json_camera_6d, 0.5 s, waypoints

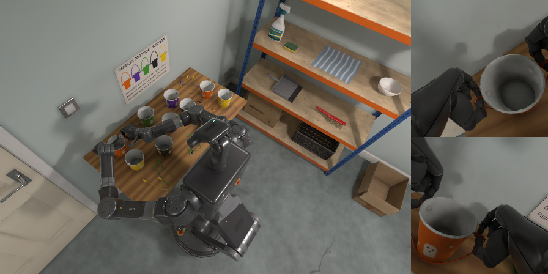R -497 0 1450, -47 39 79, -71 -70 -7, 0, tips 17 36 106, 19 54 108, 6 45 63, -10 43 56, -22 42 51. L -582 92 1390, -2 47 88, 80 54 -27, 0, tips 18 -36 106, 19 -54 108, 6 -45 63, -10 -43 56, -22 -42 51. Base. Camera 2143, 7 -52 -85
{"right": {"position": [-0.497, 0.000, 1.450], "rotation": [-0.533, 0.594, -0.603, -0.707, -0.704, -0.069], "gripper": 0.000, "thumb": [0.017, 0.036, 0.106], "index": [0.019, 0.054, 0.108], "middle": [0.006, 0.045, 0.063], "ring": [-0.010, 0.043, 0.056], "little": [-0.022, 0.042, 0.051]}, "left": {"position": [-0.582, 0.092, 1.390], "rotation": [0.603, -0.699, 0.385, 0.798, 0.539, -0.271], "gripper": 0.000, "thumb": [0.018, -0.036, 0.106], "index": [0.019, -0.054, 0.108], "middle": [0.006, -0.045, 0.063], "ring": [-0.010, -0.043, 0.056], "little": [-0.022, -0.042, 0.051]}, "base": [0.000, 0.000, 0.000]}

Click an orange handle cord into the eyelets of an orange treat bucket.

{"right": {"position": [-0.505, 0.007, 1.445], "rotation": [-0.532, 0.594, -0.603, -0.707, -0.704, -0.070], "gripper": 0.000, "thumb": [0.018, 0.052, 0.099], "index": [0.023, 0.036, 0.092], "middle": [0.006, 0.044, 0.063], "ring": [-0.011, 0.042, 0.056], "little": [-0.021, 0.041, 0.052]}, "left": {"position": [-0.573, 0.084, 1.394], "rotation": [0.604, -0.698, 0.385, 0.797, 0.540, -0.271], "gripper": 0.001, "thumb": [0.020, -0.050, 0.099], "index": [0.023, -0.037, 0.093], "middle": [0.006, -0.045, 0.063], "ring": [-0.011, -0.042, 0.056], "little": [-0.021, -0.041, 0.052]}, "base": [0.000, 0.000, 0.000]}
